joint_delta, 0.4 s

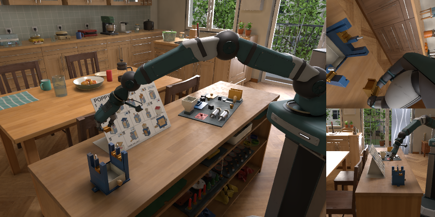R joints 20 62 56 23 -48, 777 -276 1012, 2 -49 -87, 95 29 -14, 9, tips 15 30 124, 16 63 126, 7 44 63. Torso joints 739. Base. Camera 810 581 1474, -28 -86 -42, -95 31 1

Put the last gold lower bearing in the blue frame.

R429646228663502491t501511497i501489497m500500500 B500500500
